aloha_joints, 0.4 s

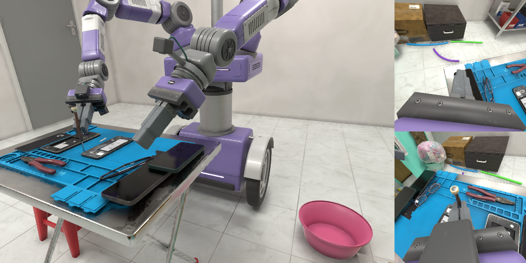R joints 22 68 14 85 -50 -19 -8, 659 -117 78, 71 44 -55, 52 -85 0, 7. L joints 26 77 37 56 125 -15 -12, 753 169 122, 70 -31 -64, -40 -92 0, 0. Torso joints 12. Camera 1045 421 272, -84 -42 -35, -44 90 -4
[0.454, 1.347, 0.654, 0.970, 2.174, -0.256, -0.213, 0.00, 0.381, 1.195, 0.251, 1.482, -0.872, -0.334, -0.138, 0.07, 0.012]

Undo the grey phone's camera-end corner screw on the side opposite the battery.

[0.456, 1.358, 0.664, 0.959, 2.166, -0.261, -0.217, 0.00, 0.699, 1.396, 0.770, 1.383, -1.354, 0.064, -0.165, 0.00, 0.013]
